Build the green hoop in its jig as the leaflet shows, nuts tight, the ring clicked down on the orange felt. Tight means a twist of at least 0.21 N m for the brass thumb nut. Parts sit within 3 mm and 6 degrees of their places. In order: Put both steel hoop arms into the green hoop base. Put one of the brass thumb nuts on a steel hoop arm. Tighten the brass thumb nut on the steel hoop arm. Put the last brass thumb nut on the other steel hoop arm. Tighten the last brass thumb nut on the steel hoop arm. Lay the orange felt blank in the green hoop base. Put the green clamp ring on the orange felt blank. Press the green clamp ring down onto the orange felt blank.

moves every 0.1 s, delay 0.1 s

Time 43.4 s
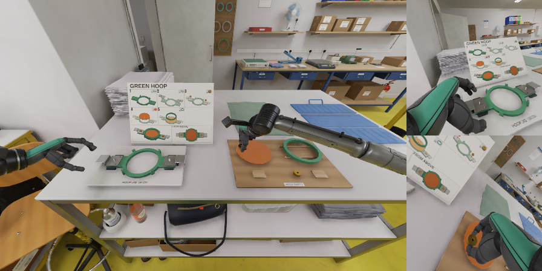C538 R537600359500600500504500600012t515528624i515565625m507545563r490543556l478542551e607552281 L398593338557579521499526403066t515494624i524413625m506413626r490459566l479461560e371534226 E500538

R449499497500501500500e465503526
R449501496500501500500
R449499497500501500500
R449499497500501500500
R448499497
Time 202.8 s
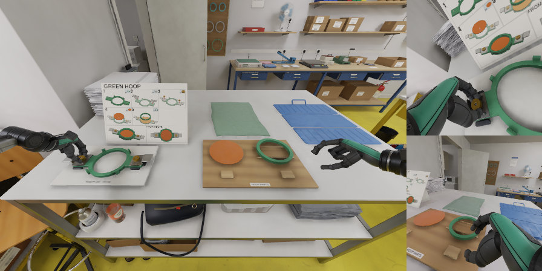C538 R604594336443579521500474597044t515517624i524576625m506576625r490541566l479539560e628536224 L371613357500600500522500402020t516470624i524436626m507436625r490460560l479461554e374543250 E500538

L500499501
hold
Lr499499499l500499499
L500499500
L500499500500503500500
L500499500500509500500r500499499l500499499
L500499500500513500500
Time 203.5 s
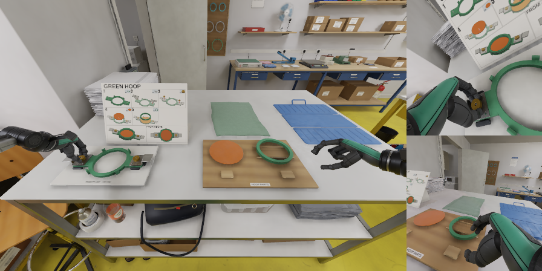C538 R604594336443579521500474597044t515517624i524576625m506576625r490541566l479539560e628536224 L371613357500600499519499402020t516471624i524437626m508436625r490458557l479460552e374543251 E500538

L501499500500515500500
L502499500500515500500
L501499501500515500500
L501499501500516500500t498466485m498516493r500499499l500499500
L502499500501516500500
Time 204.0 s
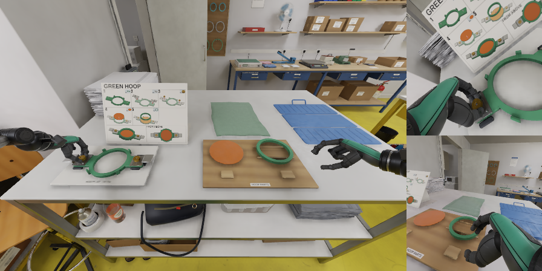C538 R604594336443579521500474597044t515517624i524576625m506576625r490541566l479539560e628536224 L371613357500600499493499400019t521471624i524436626m507438625r490458556l478459551e375543252 E500538

L502499500501515500500
L502499500500515500500t495466485m500514494
L502499501500513500500
Lt494467485
hold
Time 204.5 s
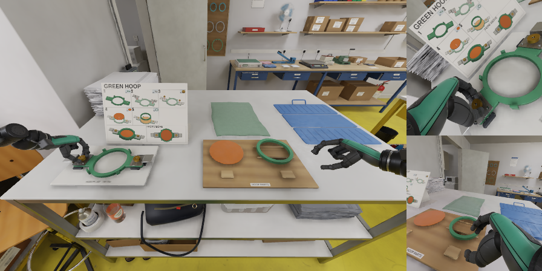C538 R604594336443579521500474597044t515517624i524576625m506576625r490541566l479539560e629536224 L371613357500600500469500405018t521470624i523437626m505439625r490457556l478458551e376545254 E500538

Lt493467485
hold
L501499500499504500500t492467485
L501499500500511500500
L501499501500513500500t491467485m501514493
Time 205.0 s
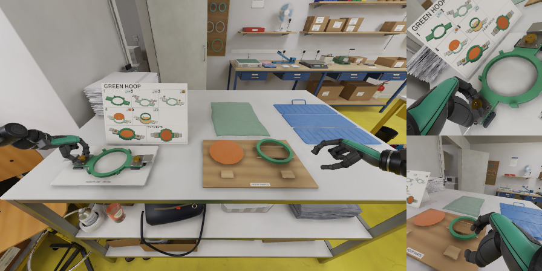C538 R604594336443579521500474597044t515517624i524576625m506576625r490541566l479539560e628536224 L371613357500600499465499406018t520470624i523437626m504438625r490457556l478458551e376545255 E500538

hold
L501499501500503500500
hold
Lt490467485
L501499500500503500500
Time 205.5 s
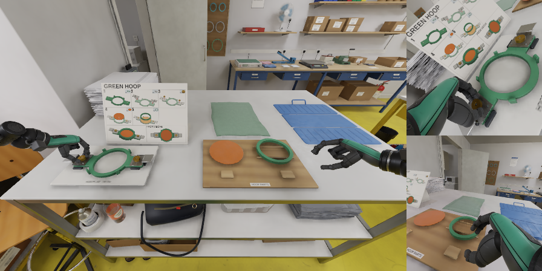C538 R604594336443579521500474597044t515517624i524576625m506576625r490541566l479539560e628536224 L371613357500600500457500410018t520471624i523437626m505438625r490457556l478458551e377546257 E500538

L501499500500506500500
L501499501500507500500t490467485i498517494
hold
hold
Lt489467485
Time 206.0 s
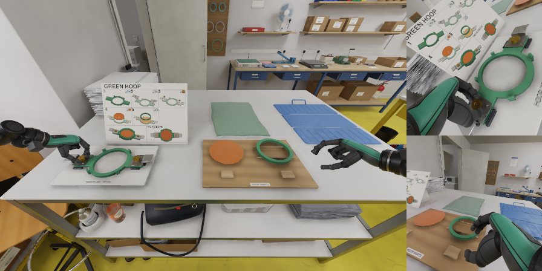C538 R604594336443579521500474597044t515517624i524576625m506576625r490541566l479539560e628536224 L371613357500600500451500413019t518471624i524437626m505438625r490457556l478458551e377547258 E500538

hold
L501499501500499501500t494483494i499508497m501507497
L500499500500495500500t501500500i500499500m500501500
L499499500500492500500t501501500m500499500
L498499500500491500500t500501500i500498500m500498500
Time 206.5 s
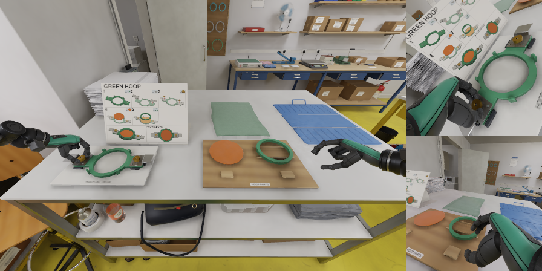C538 R604594336443579521500474597044t515517624i524576625m506576625r490541566l479539560e628536224 L371613357500600500455500411021t519473624i524436625m505437626r490457556l478458551e377547257 E500538

L498499499500493500500t499501500i500498500m500498500
L499500499500496500500t499501500i500497500m500497500
Lt498507500i499492500m500492500r500502504l501502502
Lt497509500i499490500m501489500l500501503
Li500491500r500502507l501502506
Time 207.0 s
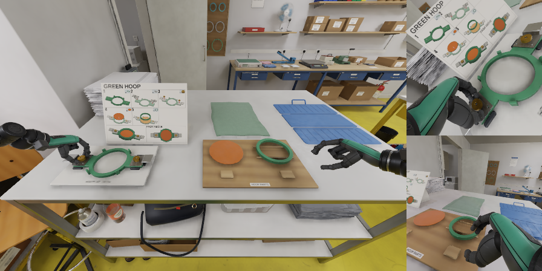C538 R604594336443579521500474597044t515517624i524576625m506576625r490541566l479539560e628536224 L371613357500600500463500407032t518477625i524431625m505431626r490458558l478459552e376546255 E500538

Li500491500l500500504
Lt499501500i500491501r500501504l500500502
R499500501t500497500i500503500m500503500 L501499502i501491501r500500502l500500502
R495501503t500492500i500508500m500509500 L503491502t499505500i501484501m500494500r500500502
R488501506499500499500t500491500i500509500m500509500 L509482503499499499500t500509500i500485500m500490500r500500502e498490499
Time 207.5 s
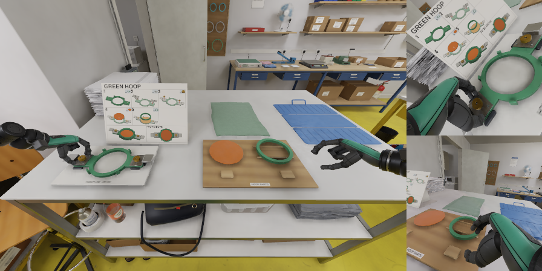C538 R603594336443579521500474597047t515516624i524578625m506578626r490541566l479539560e628536224 L371612357500600500463500407046t515483625i524422626m506424626r490460564l478460557e376546255 E500538

R477502510498500498500 L522475504499497498500t500508500i500494500l500500501e497488497
R467503513497500497500 L536475505499496496500i500501500
R460502516496501496500 L547480506499495495500l501500501
R455503518496501496500 L552486508499494494500
R453504520496501496500 L555494509499494494500l501501501
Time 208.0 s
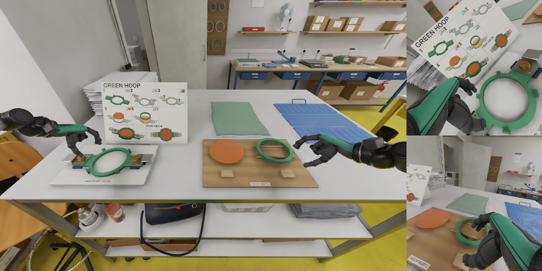C538 R588595343447583518500479598062t515508624i524586625m506585625r490541566l479539560e629536230 L387600359506600499469501405063t515492625i524414626m506414626r490460566l479460559e375541254 E500538

R454504520496501496500 L555499509499495494500
R454503520496501495500 L555501509499495495500
R454503519496501495500 L556501508499494495500
R454503520497501496500e490508539 L556501508499494494500
R455504520497501496500e486507542 L555501508499495494500
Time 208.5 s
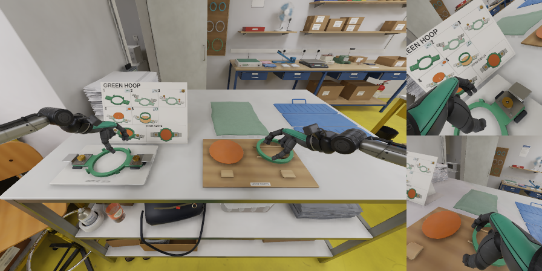C538 R564597352453587512499486599062t515508624i524586625m506585625r490541566l479539560e627541247 L416600363515599498479501402063t515492625i524414626m506414626r490460566l479461560e377542259 E500538

R455503520496501495500 L555501508499495494500
R454505519496501495500 L555502508499494495500
R453503519497501496500 L555501508499494495500
R454503519497501496500 L556500508499494495500
R454503520496501496500 L556501508499494494500
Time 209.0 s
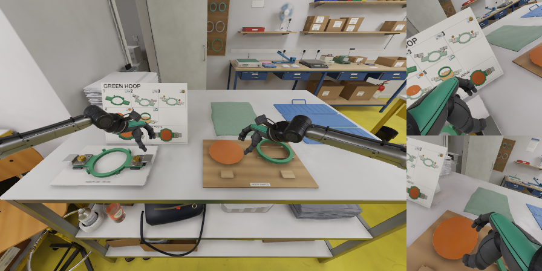C538 R541600362459591506499493600062t515508624i524586625m506585625r490541566l479539560e617546269 L445601367525597498489501401063t515492625i524414626m506414626r490460566l479461560e384545271 E500538

R454503519496501496500e466503539 L554501508499494494500e522505526
R459503517497501496500 L550501508500495495500e522504524
R466502514498501497500 L544500507500496496500e521503521
R477502509499500498500 L532501504500497497500e517506515
R487501505499500499500 L519499502500498498500e510505508
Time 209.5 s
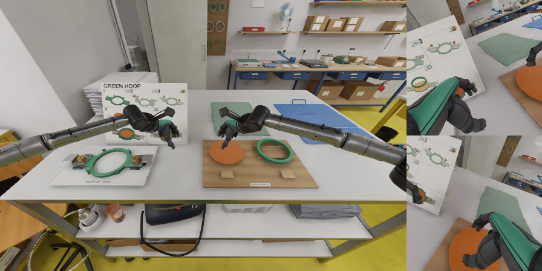C538 R520602371465594500500500600062t515508624i524586625m506585625r490541566l479539560e601549287 L471602371533594499498500400063t515492625i524414626m506414626r490460566l479461560e395548283 E500538

R495500501 L509500500e504502503
R498499500
hold
hold
hold
hold
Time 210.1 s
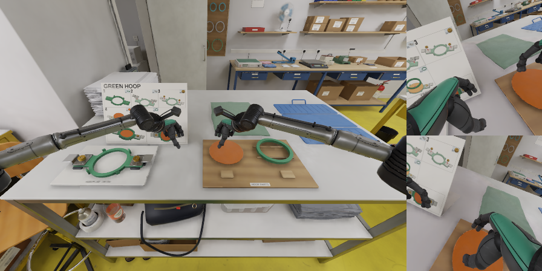C538 R518602372466594500500500600062t515508624i524586625m506585625r490541566l479539560e597549290 L475602372534594500499500400063t515492625i524414626m506414626r490460566l479461560e398550286 E500538

hold
R501500499
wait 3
B500496500
B500487500
B500474500
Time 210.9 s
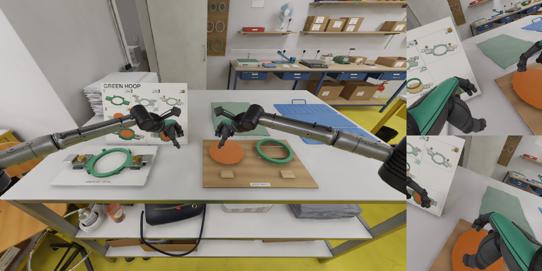C538 R518602372466594500500500600062t515508624i524586625m506585625r490541566l479539560e598549289 L475602371534594499499500400063t515492625i524414626m506414626r490460566l479461560e398550286 E500538

B500462500
B500454500
B499452500
B499455500
B500463500
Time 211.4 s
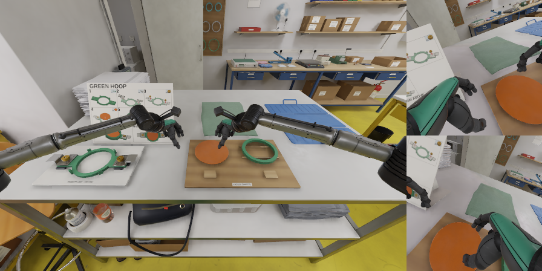C538 R518602372465594500500500600062t515508624i524586625m506585625r490541566l479539560e597549289 L474602371534594499499500400063t515492625i524414626m506414626r490460566l479461560e396550286 E500538

B500474500
hold
L495500500
hold
hold
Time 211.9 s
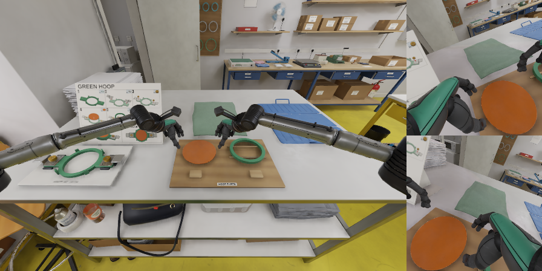C538 R518602372465594500500500600062t515508624i524586625m506585625r490541566l479539560e597549289 L474602371534594499499500400063t515492625i524414626m506414626r490460566l479461560e396549286 E500538

hold
hold
hold
hold
hold
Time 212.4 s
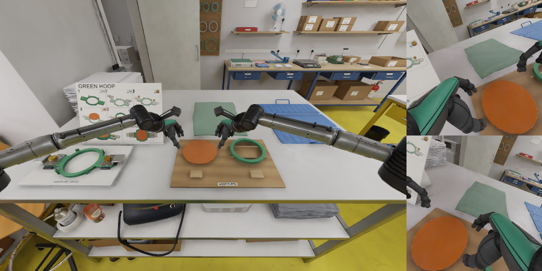C538 R518602372465594500500500600062t515508624i524586625m506585625r490541566l479539560e597549289 L474602371534594500499500400063t515492625i524414626m506414626r490460566l479461560e397549286 E500538

hold
Lt500502500i499497500m500505498
Lt500508500i497490500m499519489
Lt500515499i494484499m499538470
Lt500517499i494484498m500535456
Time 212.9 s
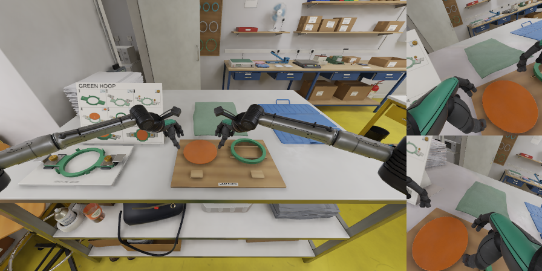C538 R518602372466594500500500600062t515508624i524586625m506585625r490541566l479539560e598549289 L475602371534594500499500400063t515494625i523411626m506422622r490460566l479461560e397549286 E500538

Lt500513498i494490498m501520462
hold
Lm501501493
hold
hold
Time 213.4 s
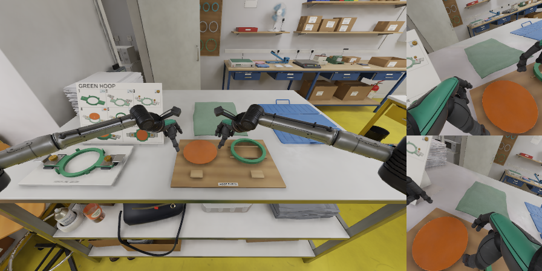C538 R518602372466594500500500600062t515508624i524586625m506585625r490541566l479539560e598549289 L475602371534594500499500400072t515512623i515394624m506456575r490460566l479461560e398549286 E500538

Rt500498501i499503501m499495498
Rt500492501i496510501m498481490
Rt500485500i494516500m499463470
Rt500483498i493515498m501465456
Ri495509498m502480462
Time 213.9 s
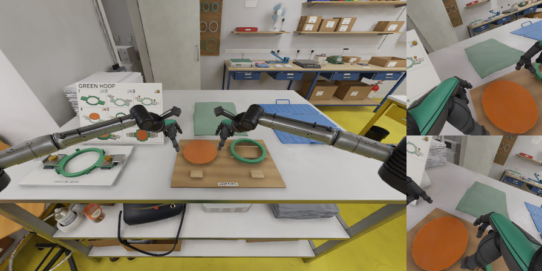C538 R518602372466594500500500600066t515497625i519599626m505555605r490541566l479539560e598549289 L475602371534594500499500400072t515512623i515394624m507457575r490460566l479461560e397549286 E500538

hold
Rm500499493
hold
Ri500502499m500500499
hold
hold
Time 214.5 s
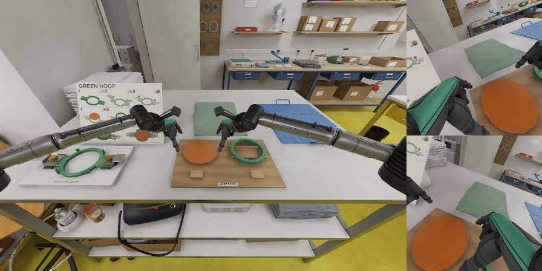C538 R518602372466594500500500600070t515488623i515604624m506543575r490541566l479539560e598549289 L475602371534594500499500400072t515512623i515394624m507457575r490460566l479461560e397549286 E500538

hold
hold
R500509500t500508501i499496500 L502509500t500490502i500504501
R500519500t500514501i499491500 L503519500t500489502i500509502
R499527500t500508501i500491500 L504527500i500512501
R499527500t500505500 L504528501t500494500i500508499
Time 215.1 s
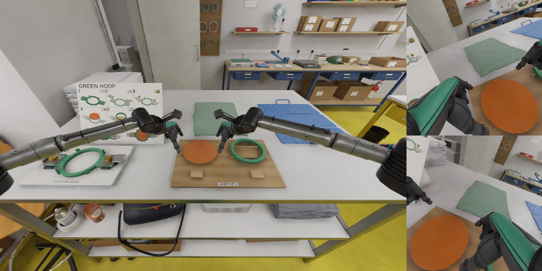C538 R518606372466594500500500600059t515496624i515596626m506543575r490541566l479539560e597550290 L475605371534594499499500400061t515505624i515401626m507457575r490460566l479461560e398551286 E500538

R499525500t500503500 L504525500t500496500
R498519499i500501500m500500499r500500499l500500499 L503519500500499500500t500497500i500500499
R497512500i499500500r500499500l501500500 L504512499
R496508499i499500500 L505508499
R497504500i500499500 L503504500
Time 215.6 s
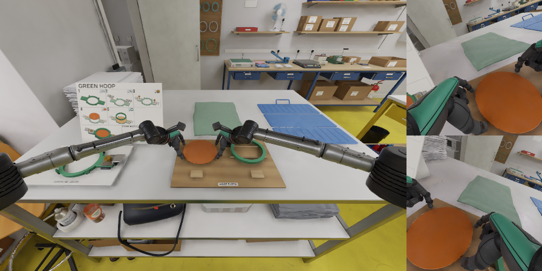C538 R517617372466594500500500600051t515502624i515592625m506544574r490540566l479539559e595556289 L477617371534594499499499400051t515498625i515409625m507457575r490460566l479461560e401556287 E500538

Rm500500501
Rr500501500
hold
R499500499
R497500499 L503499500
R495500499 L505500500
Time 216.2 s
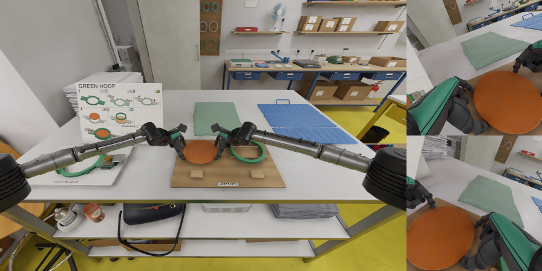C538 R516618372466594500500500600050t515502624i515591625m506543575r490540566l479539560e594556290 L478618372534594500500500400051t515498625i515409625m507457575r490460566l479461560e402557287 E500538

R495499500 L506500500
R496499500 L505500500
Lt501499500
Rt503501500
Ri502499500 Lt503498500i502501501
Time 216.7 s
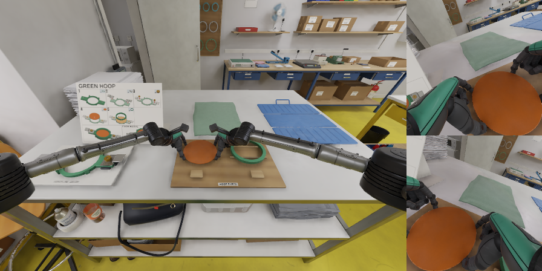C538 R515618372466594500501500600051t513502624i514592625m506543575r490540566l479539560e593556290 L479618372534594500500500400052t513498624i514408625m507457575r490460566l479461560e403557288 E500538

hold
R497499499t504501500 L503498499i502502501
R497493499t504501501i502499501 L503493499t504498500
R497486499 L503486499
R497480500t504501501i503498501 L503481499i503503500
R497479499 L503479499t505498501
R497480499t502501500i501499500m500500499r500500499 L503481499
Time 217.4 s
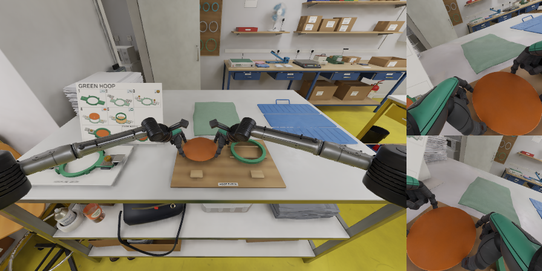C538 R515613372466594500501500600051t514502625i515592626m506543575r490540566l479539560e594555290 L479612372534594500500500400051t514498624i515408625m507457575r490460566l479461560e402556288 E500538

R497484499t501501500l500500499 L503484499i502503501
R496490499m500500498 L503490499
Rr500500499 Lt504497500
R497498499 Li502504501
Lt502498500i501502500m500500499
Lt500499500i500502500m500500498r500500499l500500499
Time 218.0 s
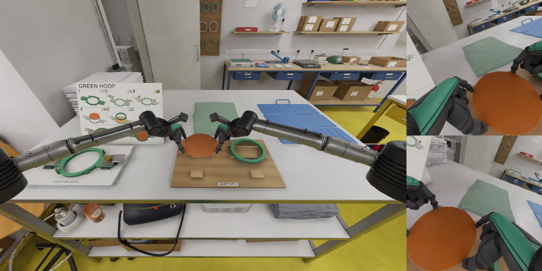C538 R515608372466594500501500600051t512502624i514592625m506544573r490540565l479539559e595553290 L479607372534594500500500400051t515498624i515408626m507457575r490460566l479461560e401553288 E500538

Li500501500 B500502500
B499507500
B498513500
B498519500
B497525500
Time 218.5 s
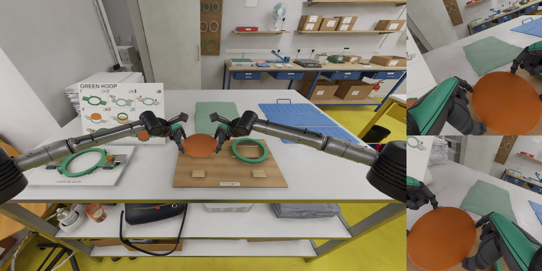C538 R515608372466594500501500600051t513502624i514592625m506544573r490540565l479539559e595553290 L479607372533594500500500400052t513498624i514408625m507457573r490460565l479461559e401553288 E500538

Lt503499501 B496530500
B496535500
Ll500500499 B496539500
Lr500499499 B495544500
B494547500
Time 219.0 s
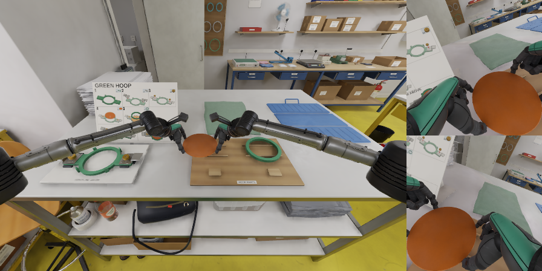C538 R515608372466594500501500600051t513502624i514592625m506544573r490540565l479539559e597553291 L479607372534594500500500400052t513499625i514408625m507457573r490460565l479461558e403553288 E500538

B494551500
B494554500
B493556500
B493558500
B493559500
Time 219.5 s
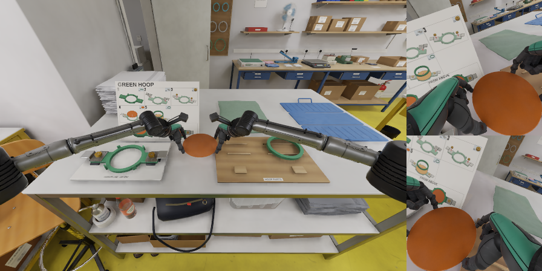C538 R515608372466594500501500600051t513502624i514592625m506544573r490540565l479539559e598553291 L480607372534594500500500400052t513499625i514408625m507457573r490459564l479461558e404553288 E500538

B493560500
B493560500
B493560500
B493558500
B493556500
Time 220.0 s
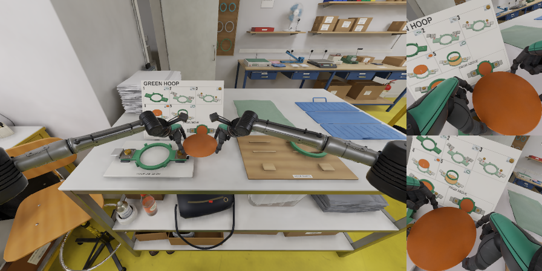C538 R515608372466594500501500600051t513502624i514592625m506544573r490540565l479539559e598553291 L480607372534594500500500400052t513499625i514408625m507457573r490459564l479461558e404553288 E500538

B494555500
B494552500
B494549500
B494545501
B495541501
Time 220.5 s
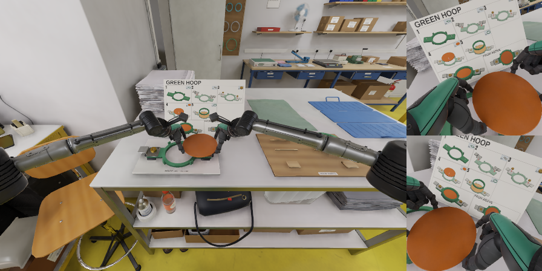C538 R515608372466594500501500600051t513502624i514592625m506544573r490540565l479539559e598553291 L480607372534594500500500400052t513499625i514408625m507457573r490459564l479461558e404553288 E500538

B496536500
B497532500
B497527500
B497521500
B498515500
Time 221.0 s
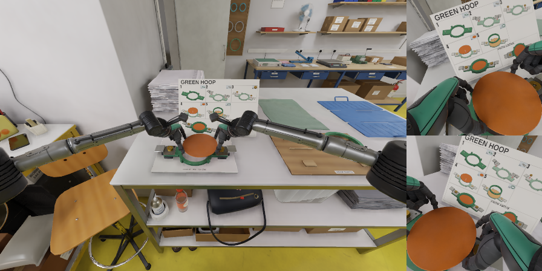C538 R515608372466594500501500600051t513502624i514592625m506544573r490540565l479539559e597553290 L480607372534594500500500400052t513499625i514408625m507457573r490459564l479461558e403553288 E500538

B499510500
hold
hold
hold
R498503499 L503502499
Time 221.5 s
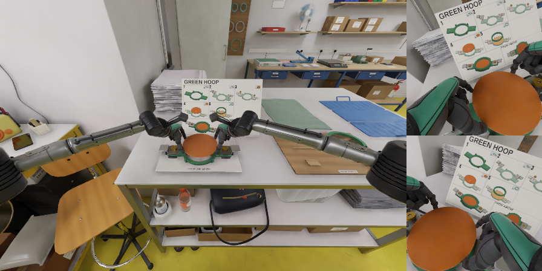C538 R515607372466594500501500600051t513502624i514592625m506544573r490540565l479539559e595553290 L479607372534594500500500400052t513499625i514408625m507457573r490459564l479461558e401553288 E500538

R496508497 L501508497
R494511497 L500511497
R495510497 L500511497
R496508499 L502509499
R497508499 L503509499
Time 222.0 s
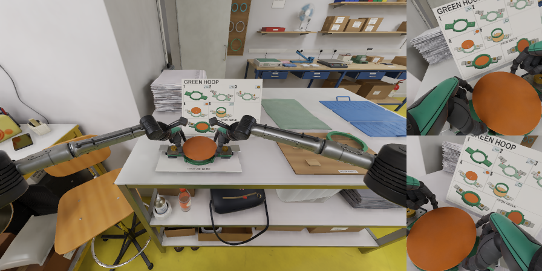C538 R514612371466594500501500600051t512502624i514592625m506544573r490540565l479539559e595554290 L479611371534594500500500400052t513499625i514408625m507457573r490459564l479461558e401555287 E500538

R498509499 L503509499
R497509499 L503509499
R497507499 L503506499
L503503499
L503503499
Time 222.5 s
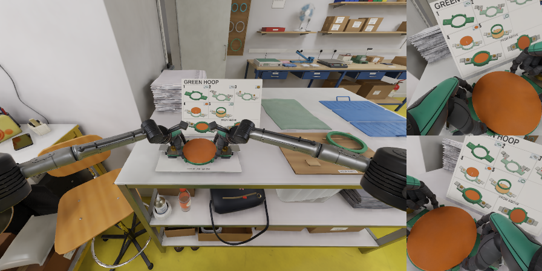C538 R514616371466594500500500600052t512501624i514593625m506544573r490540565l479539559e594556290 L479615371534594500500500400052t513499625i514408625m507457573r490459564l479461558e402557287 E500538

hold
hold
R501499499t502501500i501499500 L499502499t502499500i501501500
R505497499t500501500i499500500 L496500499t500499500i500501500
R506489500t500499500i500501500 L494492499t500501500i500499500
R506480500t499498500i500502500 L493482499
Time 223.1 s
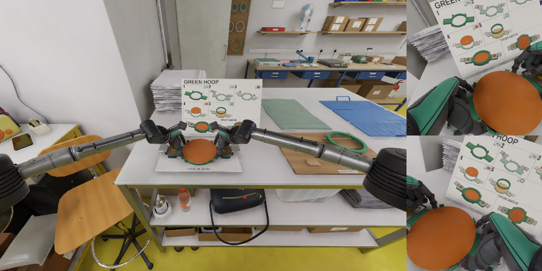C538 R515615371466594500500500600051t513502624i514593625m506544573r490540565l479539559e595556290 L478615371534594499500499400052t514499624i514408625m507457573r490459564l479461558e401557286 E500538

R504475500t501498500m500500501r500500501 L493475499i500497500m500500501r500500501l500500501
R503476499l500500501 L495476499501501500500t501500500i501498500
R502485499t502499500i501500500 L496486499t501500500i501499500
R501494500m500500501 L499495500r500500501l500500501
R501500501500500500500 Lt501501500
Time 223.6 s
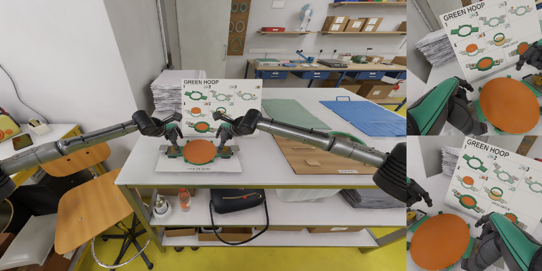C538 R517605371466594500500500600054t514500624i515594625m506543573r491540566l479539559e597553289 L475606371534594500499500400054t514500624i515406625m507457574r490459565l479461559e398553285 E500538

R500500500
L500499500
hold
hold
L499500499
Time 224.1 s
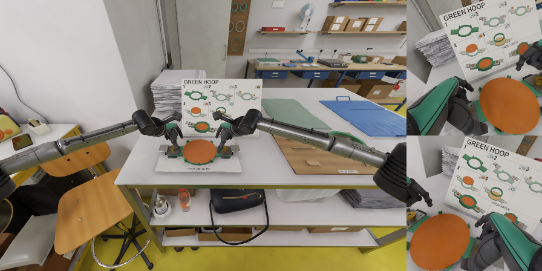C538 R517605371466594500500500600054t515499624i515594625m506543574r490540566l479539560e597553289 L475605371534594500499500400055t515501625i515406625m507457574r490459566l478461559e398553285 E500538

R499500500
hold
hold
R500499500
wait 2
B500496500
B501490500
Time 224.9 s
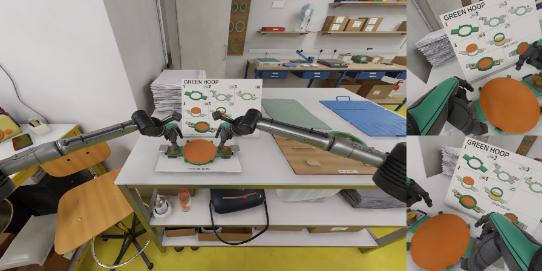C538 R517605371466594500500500600054t515499624i515594625m506543574r490540566l479539560e597553289 L475605370534594500499500400055t515501625i515406625m507457574r490459566l478461559e398553285 E500538

B501484500
B502480500
L503499500 B502474500
B503469500
B503464500
